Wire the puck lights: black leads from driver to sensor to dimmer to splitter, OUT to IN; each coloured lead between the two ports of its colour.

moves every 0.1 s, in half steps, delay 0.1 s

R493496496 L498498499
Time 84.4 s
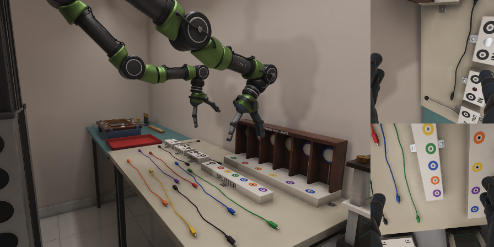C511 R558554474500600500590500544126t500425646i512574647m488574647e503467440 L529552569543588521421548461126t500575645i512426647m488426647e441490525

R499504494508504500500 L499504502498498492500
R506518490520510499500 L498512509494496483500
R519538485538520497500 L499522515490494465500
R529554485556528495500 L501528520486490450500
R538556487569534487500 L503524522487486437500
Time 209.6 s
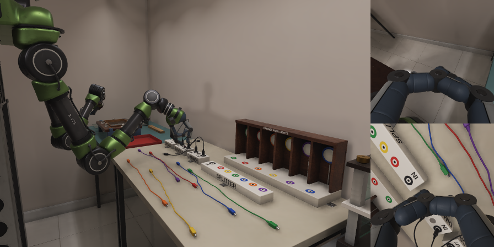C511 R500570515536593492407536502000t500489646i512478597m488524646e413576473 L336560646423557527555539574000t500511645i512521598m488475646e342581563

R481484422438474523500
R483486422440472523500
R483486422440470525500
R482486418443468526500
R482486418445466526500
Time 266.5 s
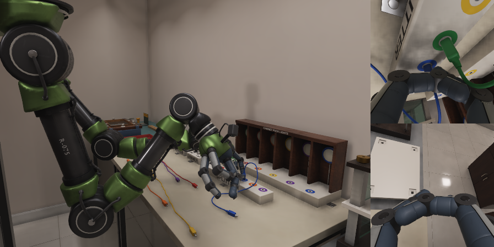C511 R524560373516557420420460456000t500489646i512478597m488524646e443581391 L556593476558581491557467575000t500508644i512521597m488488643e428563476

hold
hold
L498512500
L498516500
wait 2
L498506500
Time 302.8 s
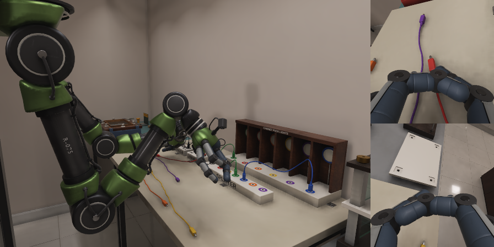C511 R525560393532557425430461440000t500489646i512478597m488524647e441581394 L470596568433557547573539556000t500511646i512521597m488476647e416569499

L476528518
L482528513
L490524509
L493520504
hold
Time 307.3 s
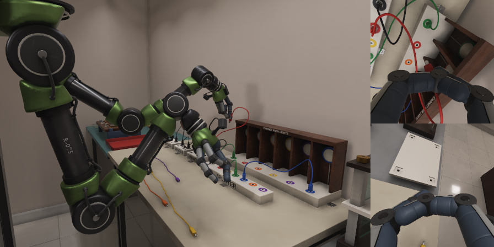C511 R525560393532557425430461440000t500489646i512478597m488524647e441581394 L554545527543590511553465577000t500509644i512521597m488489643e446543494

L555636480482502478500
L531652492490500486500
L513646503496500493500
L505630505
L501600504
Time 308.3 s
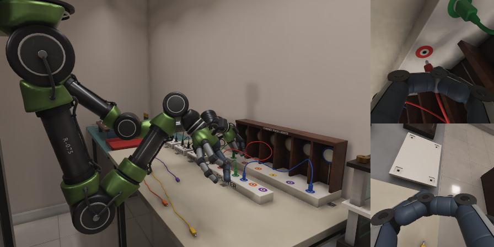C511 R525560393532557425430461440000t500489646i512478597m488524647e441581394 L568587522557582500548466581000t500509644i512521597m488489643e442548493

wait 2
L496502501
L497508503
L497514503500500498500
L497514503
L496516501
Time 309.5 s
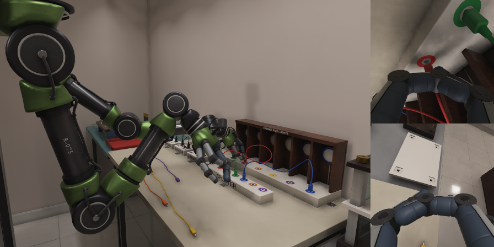C511 R525560393532557425430461440000t500489646i512478597m488524647e441581394 L568592523558581500547466581000t500509644i512521597m488489643e442548493

L495516497500484500500
L499514502500514500500
L497514503500506502500
L496514499500484502500
L496512499500494502500
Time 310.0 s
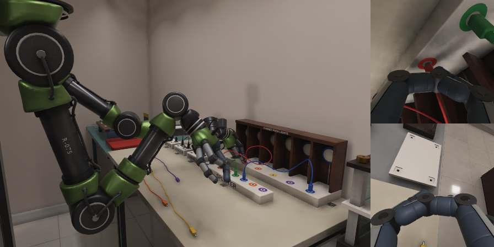C511 R524560393532557425430461440000t500489646i512478597m488524647e441581394 L568593523558581504541466584000t500509644i512521597m488489643e443547492

L499508502500520500500
L498508507500528500500
L497506505
R499498502
hold
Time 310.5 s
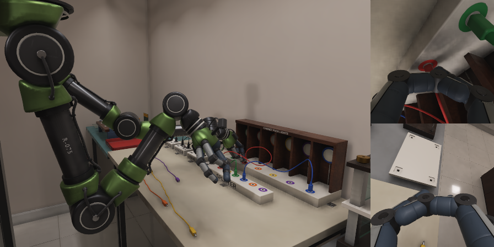C511 R525560393532557425430461440000t500489646i512478597m488524647e441581394 L568593523558581501546466582000t500509644i512521597m488489643e442548493

hold
hold
L496512501
L496516501
hold
hold
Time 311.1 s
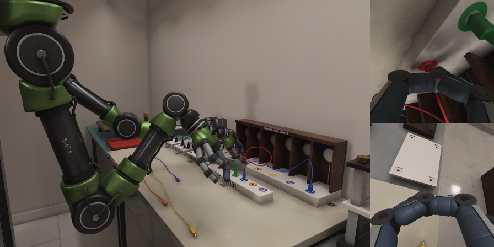C511 R525560393532557425430461440000t500489646i512478597m488524647e441581394 L568594523559581500547466581000t500509644i512521597m488489643e442548493

L498506500
L496496501
hold
L496496501
hold
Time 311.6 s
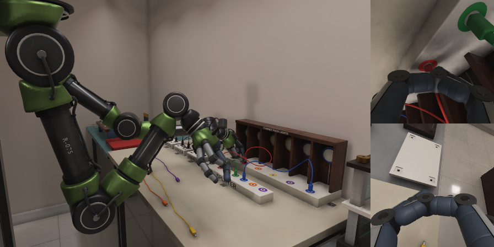C511 R525560393532557425430461440000t500489646i512478597m488524647e441581394 L568593523558581500547466581000t500509644i512521597m488489643e442548493

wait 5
L497496503
hold
hold
Lt500503502m500503497
Lt500505503m500490497
Lt500506504m500490497
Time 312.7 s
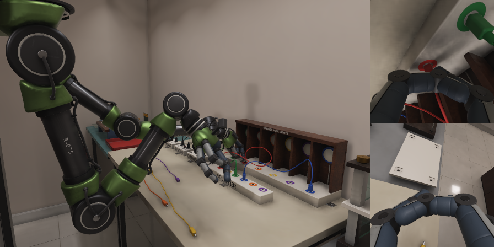C511 R525560393532557425430461440000t500489646i512478597m488524647e441581394 L568593523558581501547466581000t500510645i512521597m488488643e442548493

Lt500505503m500490497
Lt500499500m500487501
Lt500497498m500493504
Lm500499504
Lt500498498m500502504
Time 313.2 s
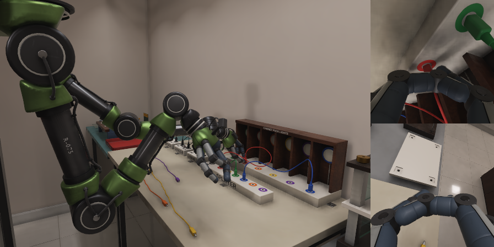C511 R525560393532557425430461440000t500489646i512478597m488524647e441581394 L568593523558581501547466581000t500512647i512521597m488473643e442548493

hold
Lm500501502
hold
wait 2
L481476505
L465450509
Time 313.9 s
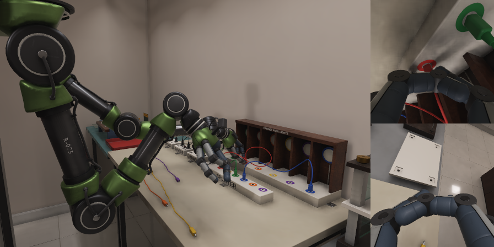C511 R525560393532557425430461440000t500489646i512478597m488524647e441581394 L568593523558581501547466581000t500511645i512521597m488475646e442548493

L453408509
L448376506
L446354505502500501500
L441352504506500507500
L417372508514496513500
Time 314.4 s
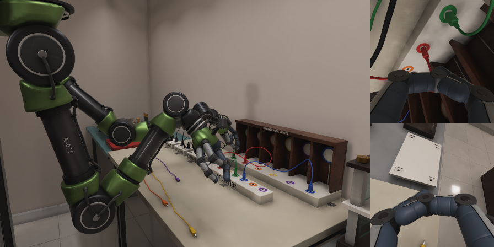C511 R525560393532557425430461441000t500489646i512478597m488524647e441581394 L559574525558581501547465581000t500511645i512521597m488475646e436555493

L392398512522492521500
L368434516527490528500
L354462519531490534500
L349484524530488540500
L350494526529488544500
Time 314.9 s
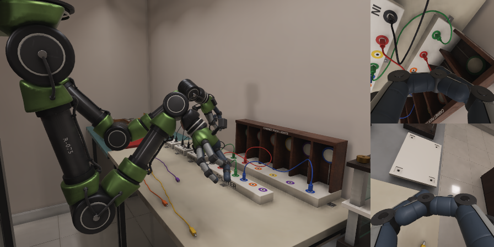C511 R525560393532557425430461441000t500489646i512478597m488524647e441581394 L537555527545588516549460578000t500511645i512521597m488475646e431559492

L353500530528488547500
L354502536526490549500
L356502541523490552500
R497500503 L357504545520490555500
R490502525 L360504549516492558500
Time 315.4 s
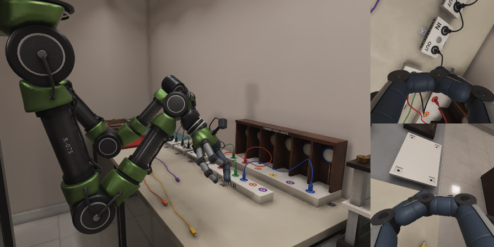C511 R525560393532557425430461440000t500489646i512478597m488524647e441581394 L505554534514592537556462574000t500511645i512521597m488475646e423566490

R480506554 L362506552514494558500
R469508594503500503500 L363506556510496557500
R460512623505502505500 L362508558506498558500
R455514643508504506500 L360508559502500557500
R452516650510504508500 L360508559499502556500
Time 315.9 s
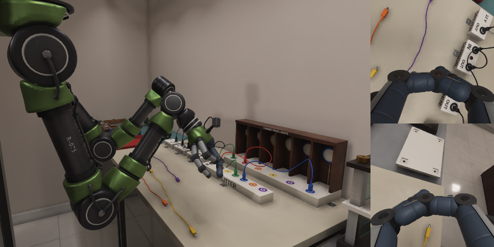C511 R521561406531559425430461440000t500489646i512478597m488524647e442580398 L475556546475586545565481573000t500511645i512521597m488475646e416570492

R452514650510504508500 L359506557494504553500
R452514650511506510500 L358506557492506551500
R452516650508506508500 L358506557489508548500
R452516650508506506500 L356508558489510546500
R452516650505506505500 L354508558488510542500
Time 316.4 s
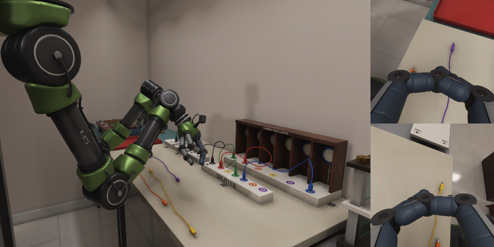C511 R511565439525565428430460440000t500489646i512478597m488524647e445576414 L445557558446572543570510571000t500511645i512521597m488475646e405575496

R452516650505506505500 L352506559489512538500
R452516650505506503500 L352506559488512534500
R452516650504506501500 L353506556488510528500
R452518648504506499500 L364506552492508518500
R451524646503504497500 L381504543497504511500
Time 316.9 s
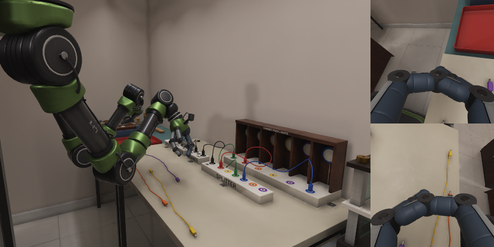C511 R501569471520567429428460443000t500489646i512478597m488524647e446567432 L413559571432560542569535563000t500511645i512521597m488475646e391579497

R456542638503502495500 L408502535
R460564623503502495500 L432500525
R472586589 L458500512
R484596551 L481498505500500500500
R494588518504500499500
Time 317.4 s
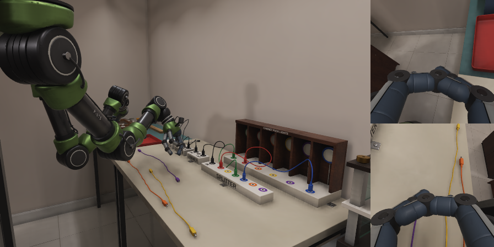C511 R491579500520567428426462445000t500489646i512478597m488524647e443555449 L394560579430557542569540561000t500511645i512521597m488475646e382581496

R500570500
R501544496
hold
hold
hold
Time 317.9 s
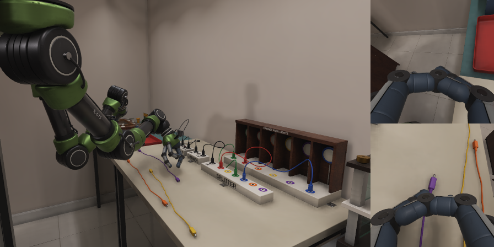C511 R491593502520568429426463444000t500489646i512478597m488524647e443555449 L393560579430557542569540561000t500511645i512521597m488475646e382581496

hold
L499498496
hold
R501498496
L501500494
R501498496
L501498494
hold
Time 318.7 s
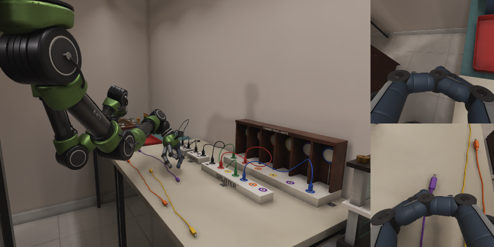C511 R491593502520568429426463444000t500489646i512478597m488524647e443555449 L393560579430557542569540561000t500511645i512521597m488475646e382581496

R499498496
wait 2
R501500494
R503506487
R505512478
R509520471502502500500
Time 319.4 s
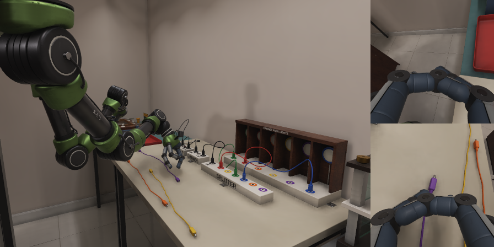C511 R491593501520568429426463444000t500489646i512478597m488524647e443556448 L393560578430557542569540561000t500511645i512521597m488475646e382581496

R510526467
R510530467
R509530471
R507530478
R504526485
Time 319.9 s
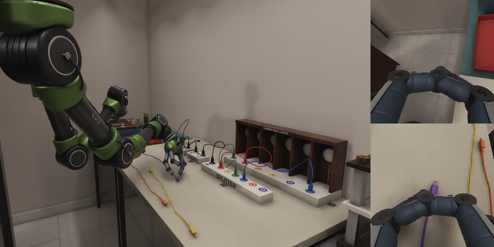C511 R493599495519568430425464444000t500489646i512478597m488524647e443561443 L393560578430557542569540561000t500511645i512521597m488475646e382581496

R502522489
R501514494
R499508496
R499506496500502500500
R497504497t500498500
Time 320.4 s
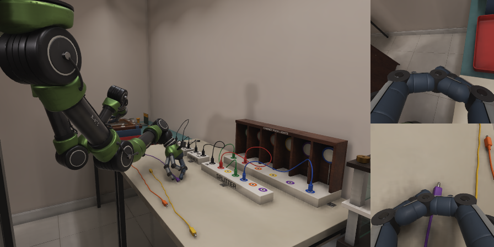C511 R494603494520568430425464444000t500490645i512478597m488524647e443562441 L393560578430557542569540561000t500511645i512521597m488475646e382581496

Rt500496501
Rt500494502
Rt500496502m500489500
Rt500498501m500477491
Rm500477491
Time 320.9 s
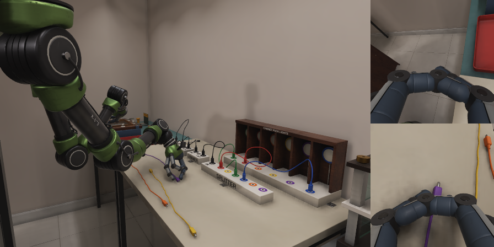C511 R494603494519568429424464445000t500490645i512478597m488516646e443562441 L393560578430557542569540561000t500511645i512521597m488475646e382581496

Rt500502500m500478489
Rt500518491m500479488
hold
hold
Rt500515493m500478488
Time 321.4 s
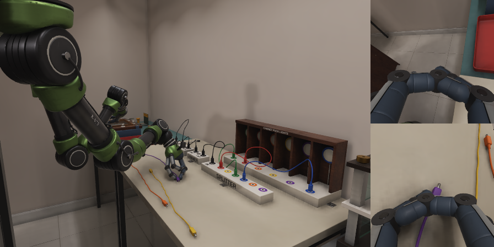C511 R494603494519568429425464445000t500492644i512478597m488512643e443562441 L393560578430557542569540561000t500511645i512521597m488475646e382581496

hold
hold
R499476494
R502448491502500500500t500514493
R508410475513508495500
R513392454525518492500
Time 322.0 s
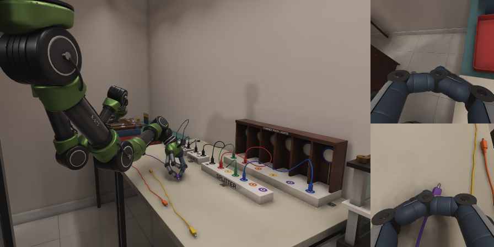C511 R494598493519569430424465445000t500492644i512478597m488512643e443562441 L393560579430557542569540561000t500511645i512521597m488475646e382581496

R521396425536526487500
R526414405542532486500
R531438390546536485500
R534456385549536482500
R534470385549536482500
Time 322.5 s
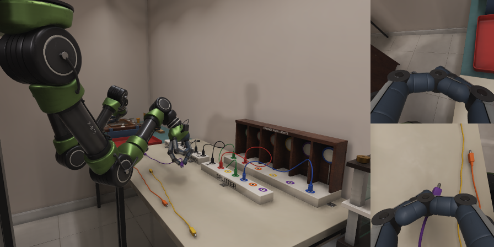C511 R499580477514585449412487455000t500492644i512478597m488512643e444569429 L393560578430557542569540561000t500511645i512521597m488475646e382581496

R534478387551536479500
R539482392551536479500
R547484396551536479500
R557486406553536479500
R570490417552536477500
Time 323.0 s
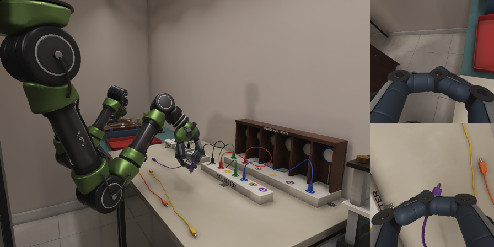C511 R508576455517597481403513480000t500492644i512478597m488512643e442578409 L393560578430557542569540561000t500511645i512521597m488475646e382581496

R585494434552534475500
R595498452552532475500
R604500471552532475500
R610504486551530473500
R616506496551528473500
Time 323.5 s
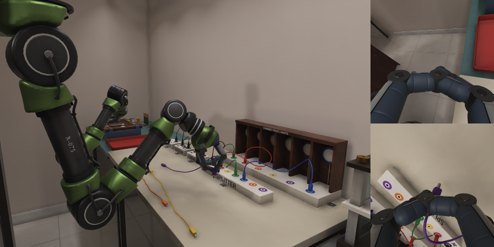C511 R528576444533594512406531513000t500492644i512478597m488512643e440581397 L393560578430557542569540561000t500511645i512521597m488475646e382581496

R620512504549526472500
R626518509547526472500
R627526512543522473500
R617534517532516480500
R599542519519510487500
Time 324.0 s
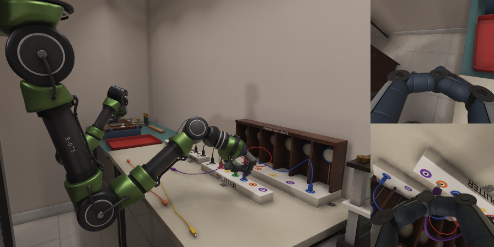C511 R555579446553578534418538542000t500492644i512478597m488512643e443580396 L393560578430557542569540561000t500511645i512521597m488475646e382581496

R575544519
R550540519
R528526512
R512512505
hold
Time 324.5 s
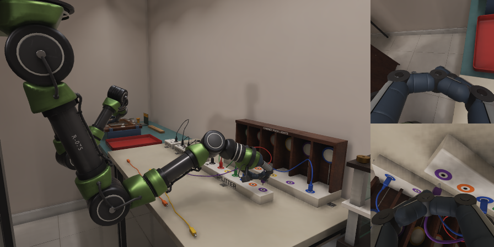C511 R568587450557573537421539547000t500492644i512478597m488512643e450579398 L393560578430557542569540561000t500511645i512521597m488475646e382581496

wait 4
R498500500
hold
R498498500
R498498500
hold
hold
hold
R498504499502500500500
R498510499503498497500
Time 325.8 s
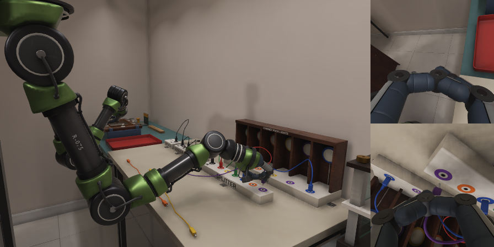C511 R569587450557573536421539547000t500492644i512478597m488512643e450578399 L393560578430557542569540561000t500511645i512521597m488475646e382581496

R498516499
R498516499503500497500
R500516500
R500516500502500500500
R500518498
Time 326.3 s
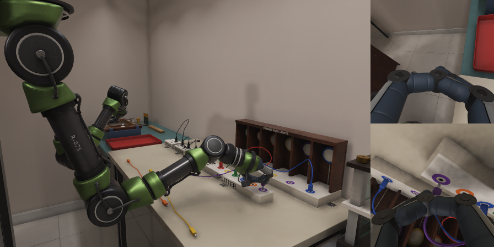C511 R568590450558572538421539547000t500492644i512478597m488512643e448579398 L393560578430557542569540561000t500511645i512521597m488475646e382581496

R498518499500504500500
R494518501500522500500
R493518504500536502500
R498518500500514502500
R501516498498486500500 L502500500
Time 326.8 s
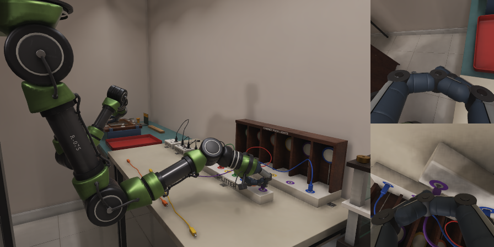C511 R568593451562571533426539555000t500492644i512478597m488512643e448579399 L393560578430557542569540561000t500511645i512521597m488475646e382581496

R501516498498494500500
R498516500499518502500
R500516500499508502500
R503514497499480502500
R505510495498472500500
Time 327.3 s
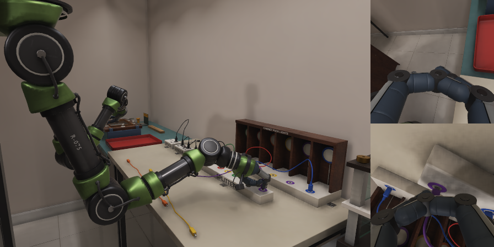C511 R568593451563571531428539557000t500492644i512478597m488511642e448579399 L393560578430557542569540561000t500511645i512521597m488475646e382581496

R502510493500480500500
hold
hold
hold
hold
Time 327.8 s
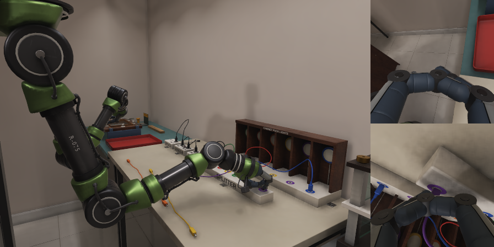C511 R568594451558571539421539547000t500492644i512478597m488511642e447579397 L393560578430557542569540561000t500511645i512521597m488475646e382581496

hold
R500510498
R500514498
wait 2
R500504498
R500498498
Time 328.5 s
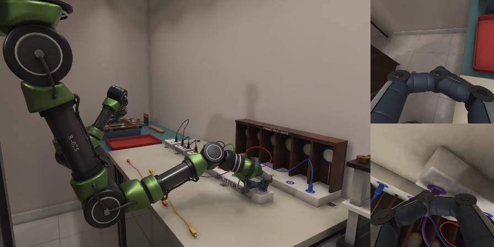C511 R568594451559571539421539547000t500492644i512478597m488511642e447579397 L393560578430557542569540561000t500511645i512521597m488475646e382581496

R500496498
hold
hold
hold
R500498498t500495503m500512499
Rt500493504m500510497
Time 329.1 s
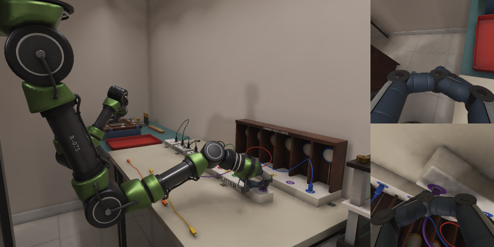C511 R568594451558572539421539547000t500492644i512478597m488512642e448579397 L393560578430557542569540561000t500511645i512521597m488475646e382581496

Rt500491505m500510497
Rt500495503m500513499
Rt500501499m500507504
Rt500505497m500502504
Rm500497504
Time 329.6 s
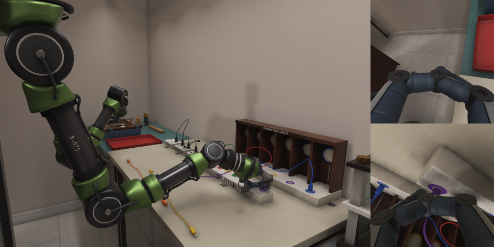C511 R568594451558571539421539547000t500486647i512478597m488527643e448579397 L393560578430557542569540561000t500511645i512521597m488475646e382581496

Rm500498503
Rm500499503
hold
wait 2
R484482483 L519502485
R468464469 L544506471
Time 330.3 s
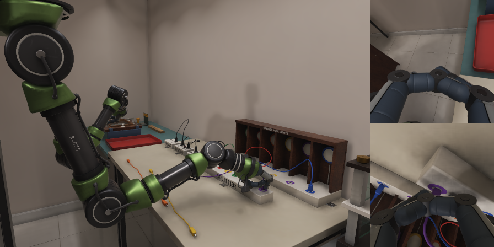C511 R568594451558571539421539547000t500489646i512478597m488525646e448579397 L393560578430557542569540561000t500511645i512521597m488475646e382581496

R443438450498500500500 L577510452498500499500
R424422440494500501500 L602514438495500497500
R420420441475498506500 L616516428493498498500
R428428450455494511500 L624518425491498498500
R442442456440490515500 L624518425
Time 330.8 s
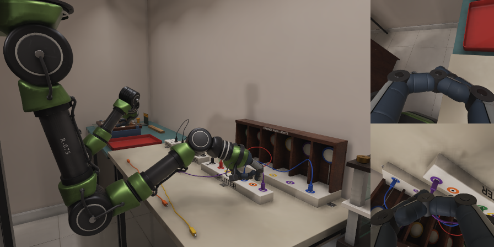C511 R556581440557575533420541544000t500489646i512478597m488525646e440581393 L412562567430559541569541560000t500511645i512521597m488475646e387580495

R451452458432488519500 L626518426494498499500
R457462459431486521500 L626518424
R461466458431484521500 L626518424500498500500
R465472457431482523500 L623518423
R467472459434480524500 L624518425504498501500
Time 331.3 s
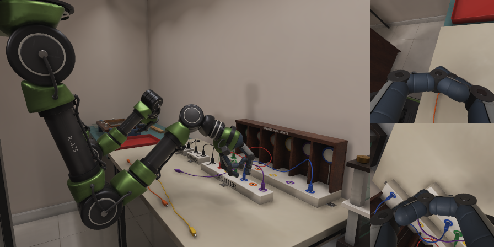C511 R546572430545589497412544514000t500489646i512478597m488525646e444580397 L440567551429559538568543559000t500511645i512521597m488475646e401577494

R469476456435478528500 L624518425506500501500
R471478456437476528500 L622518425508500500500
R471482456437474530500 L611516430
R471482456439470529500 L596512439505500497500
R472484453442468531500 L575510453
